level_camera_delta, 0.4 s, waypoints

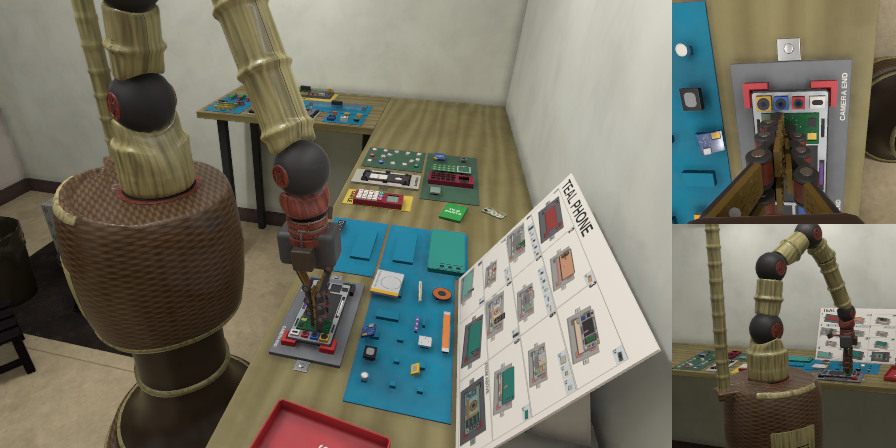R -22 541 596, 8 100 -3, -97 9 24, 0. Camera 577, 1 51 86, 100 -2 0

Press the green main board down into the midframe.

R500502500501500502501
